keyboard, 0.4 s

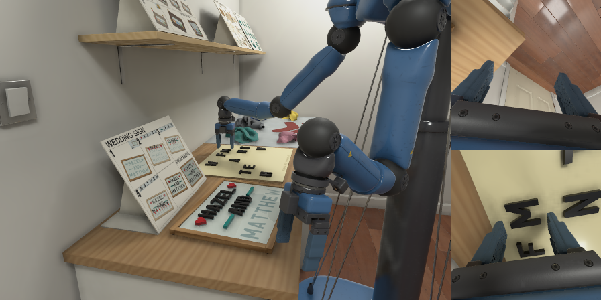R -8 422 1514, 0 100 0, 96 0 -29, 63. L 131 354 508, -17 98 -12, 30 -6 -95, 94. Base. Camera 463, -1 28 96, 100 2 0

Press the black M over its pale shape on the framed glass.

R> a2 f10 w2
